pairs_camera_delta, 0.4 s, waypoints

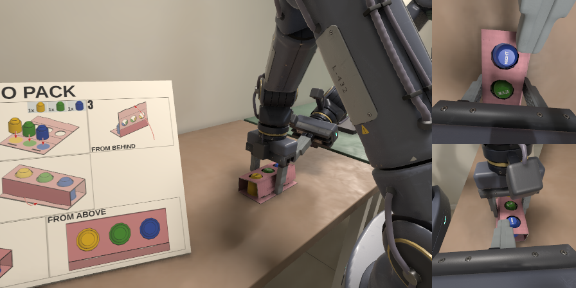R 193 30 712, -65 67 -35, -67 -30 67, 0. L 122 94 692, -4 93 37, 67 30 -68, 63. Base. Camera 356, 4 -93 -38

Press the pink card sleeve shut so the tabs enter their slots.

R: position x=+0 y=+17 z=+5 rotation rx=+0.0 ry=+0.0 rz=+0.1 grip=+1 | L: position x=+1 y=-4 z=-3 rotation rx=+0.1 ry=-0.1 rz=+0.3 grip=-1 | base forward=+0 left=+0 turn_left=+0.0
